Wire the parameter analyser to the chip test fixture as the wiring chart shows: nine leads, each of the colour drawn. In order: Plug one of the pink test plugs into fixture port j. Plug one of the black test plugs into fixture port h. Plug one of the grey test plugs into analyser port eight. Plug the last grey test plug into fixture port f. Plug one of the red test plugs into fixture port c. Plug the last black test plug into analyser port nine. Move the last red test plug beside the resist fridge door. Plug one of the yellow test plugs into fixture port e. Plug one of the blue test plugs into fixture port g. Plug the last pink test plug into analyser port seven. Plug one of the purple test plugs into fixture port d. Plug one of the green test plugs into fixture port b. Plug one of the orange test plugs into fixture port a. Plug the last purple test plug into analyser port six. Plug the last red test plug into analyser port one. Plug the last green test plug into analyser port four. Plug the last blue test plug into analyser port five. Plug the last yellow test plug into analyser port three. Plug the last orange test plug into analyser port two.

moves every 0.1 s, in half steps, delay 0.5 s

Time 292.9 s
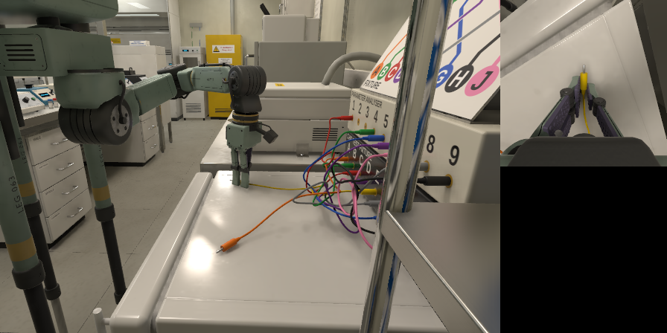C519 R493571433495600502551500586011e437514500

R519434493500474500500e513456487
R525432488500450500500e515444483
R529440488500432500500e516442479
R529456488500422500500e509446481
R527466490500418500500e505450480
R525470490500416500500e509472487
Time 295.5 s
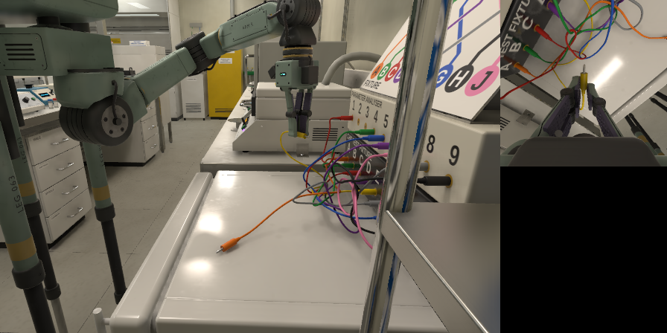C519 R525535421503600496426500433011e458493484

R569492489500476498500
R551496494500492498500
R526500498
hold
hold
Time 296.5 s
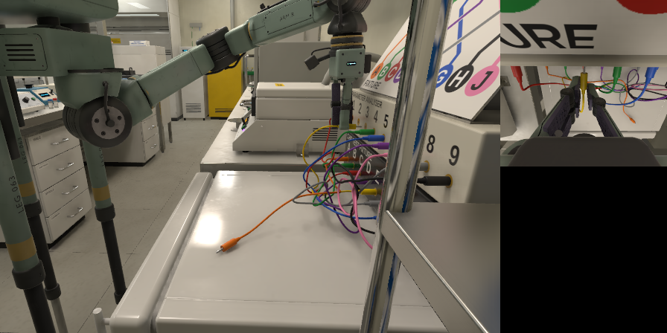C519 R549530417506600500497500400011e475492469

R514500499
R516500497
R518500497
R518500499
R518500499
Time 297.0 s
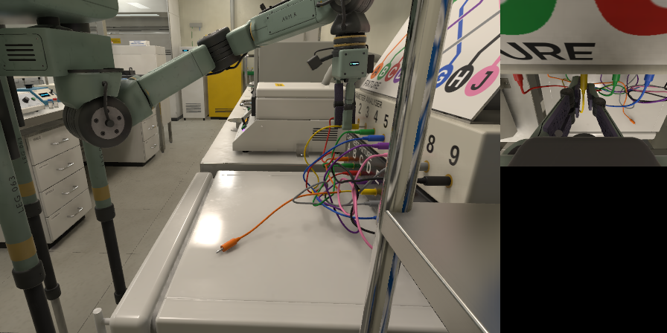C519 R550530417506600500497500400011e477492468

R520500497
R514500499500500496500
R510500499
R504500498
R498500500
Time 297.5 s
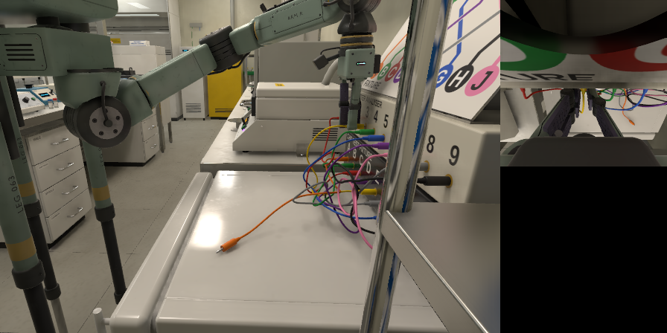C519 R553530417504600500497500400011e479492466

R496500500
hold
hold
R498500500500500500510
hold
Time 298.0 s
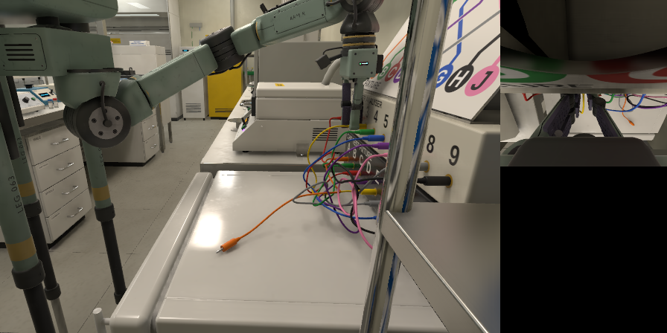C519 R554530417504600500497500400011e479492465

hold
hold
R496498500
R476492496
R454488493500506500500
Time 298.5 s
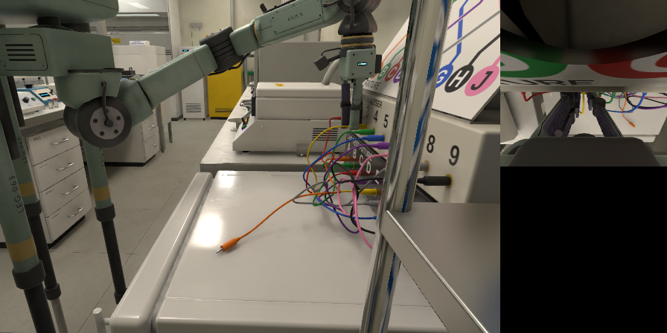C519 R554530417506600500497500400011e478492466

R437492481500528498500e470492528
R432500469500552498500e472502530
R437506461498570498500e484516527
R441512460498578498500e494528524
R443516456496582498500e501534520
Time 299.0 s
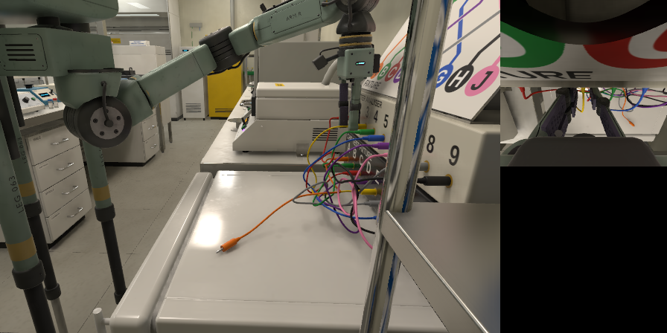C519 R552530416506600500497500400021e477492467

R443520452496580498500e507536513
R442522448496578498500e511538509
R438526443496578500500e516538503
R434528439496578500500
R434532437496578500500
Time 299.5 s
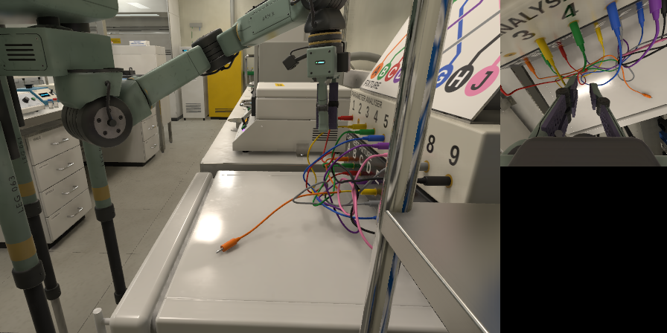C519 R536530409508600496452501412021e472494475

R436532437496576500500
R437534435496576502500e536540477
R437536435496574502500e539536467
R437538435496574502500e541538461
R437542433496574504500e543542457
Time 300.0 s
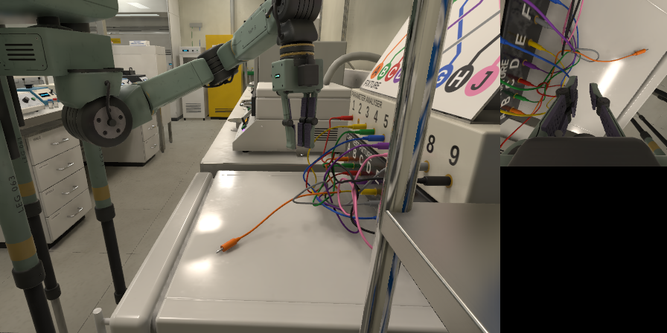C519 R520536395505599488406501466021e475503477

R437546433496572504500e544540449
R439552433496562504500e542540445
R446552442498546502500e536536448
R459550457498526502500e523526466
R478538474498510500500e511520481
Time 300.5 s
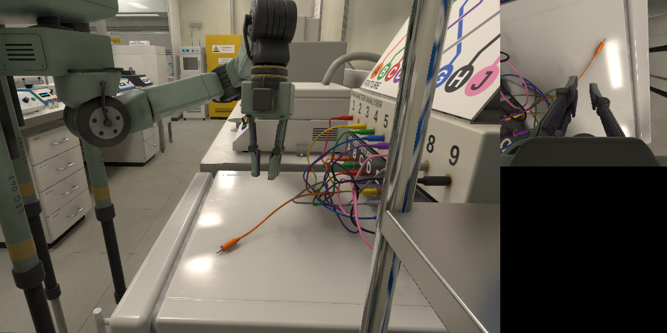C519 R505544379497599485404501526021e484514470

R491520489e504514494
Re500504500
hold
hold
hold
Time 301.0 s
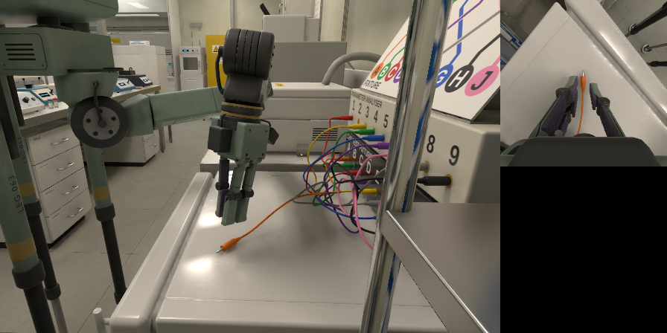C519 R489558362486598487432500573021e494523457

hold
R509508509504498498500
R519516517506498494500
R521520520511496489500
R515522515513496485500
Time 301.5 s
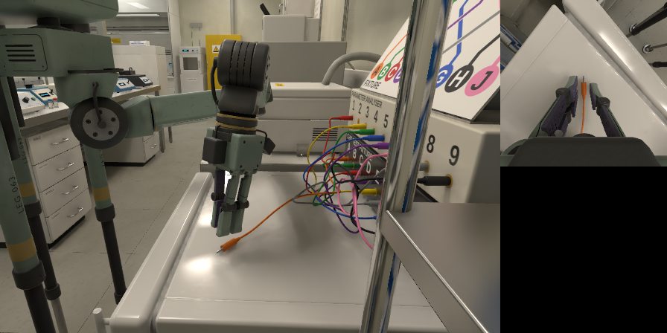C519 R487561361486598487433500574021e494525456

R507528509511496489500
R504532504507498492500
R502528502
R500520502
R500512502
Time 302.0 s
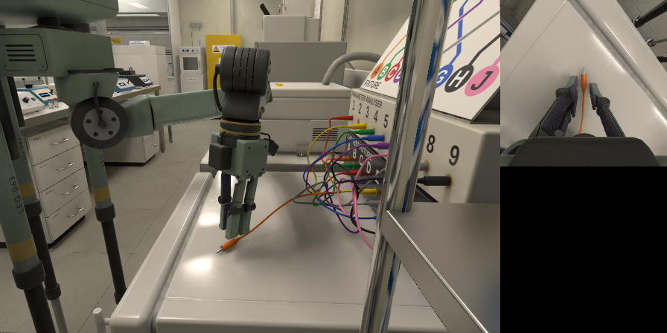C519 R491564364492599492431500572021e494524457

R500508500
hold
R500504500500500500480
hold
hold
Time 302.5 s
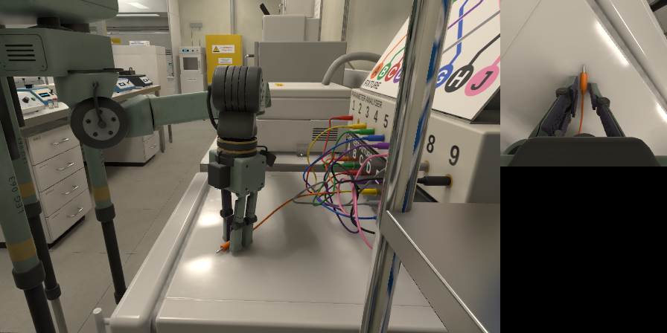C519 R492571365496600496430500571021e494524456

hold
hold
hold
R500502500
hold
hold
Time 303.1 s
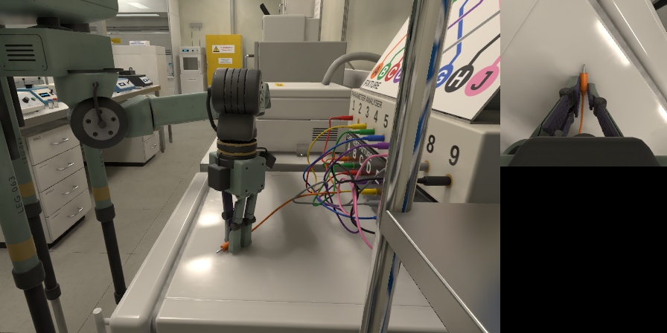C519 R492571365497600496430501571012e494525457

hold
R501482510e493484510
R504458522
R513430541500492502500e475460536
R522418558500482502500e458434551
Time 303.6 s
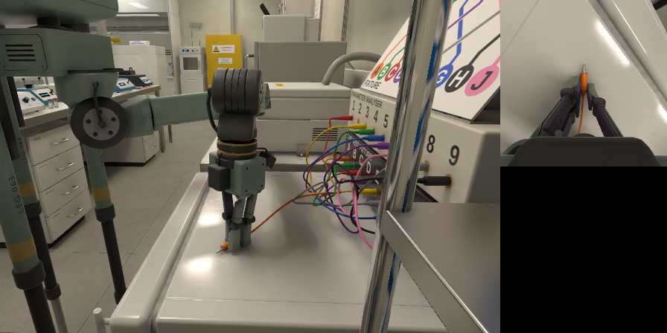C519 R492571365497600496430501571010e494525457

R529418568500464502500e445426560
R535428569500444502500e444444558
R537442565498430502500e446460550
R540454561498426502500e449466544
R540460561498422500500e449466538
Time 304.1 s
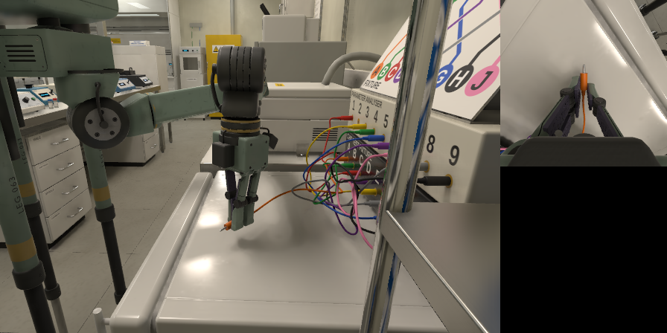C519 R494561371496600496427500569011e491520461

R542464559498424500500e451470535
R546466561498422500500e450468530
R546470561498424500500e454470525
R548474560498424498500e462480521
R550476560498422498500e469486518
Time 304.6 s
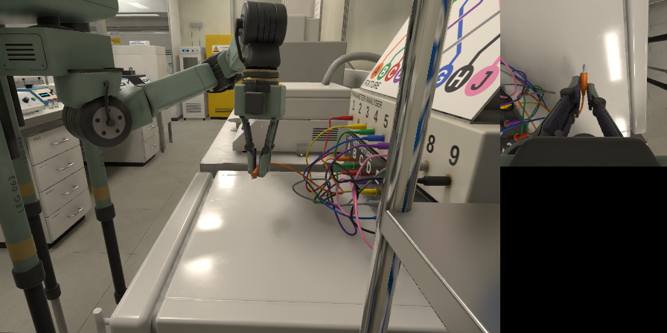C519 R502546387498600493404500527011e477506475

R552478560498422498500e471482512
R552480558498422498500e471472506
R550484554500424498500e476468500
R554486554500422496500e484472497
R562488555500424496500e498484494
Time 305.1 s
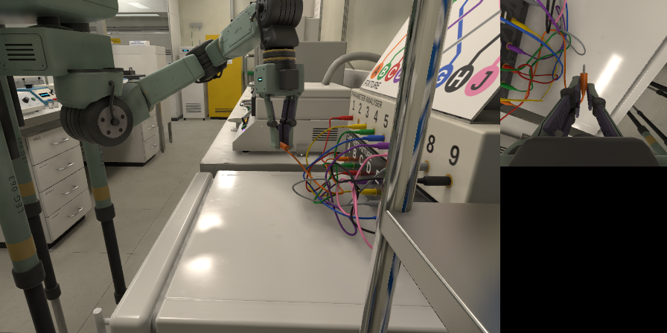C519 R515537404505599491412500453010e465499483

R568488557500428496500
R576492556500446496500
R579494546500470498500
R568500531500486498500
R551502514e523500482
